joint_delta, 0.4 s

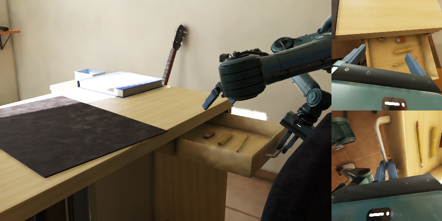R joints 75 0 -129 124 -148 85 50, 252 8 25, 44 10 -89, 90 -1 44, 10. L joints 70 58 -87 136 35 -68 -113, 433 144 190, 63 -22 -74, -34 -94 0, 110. Torso joints 302. Camera -61 1156 510, 55 -78 -30, -82 -58 0

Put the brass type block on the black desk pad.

R498500499500500497501497 L470484488480439506527472
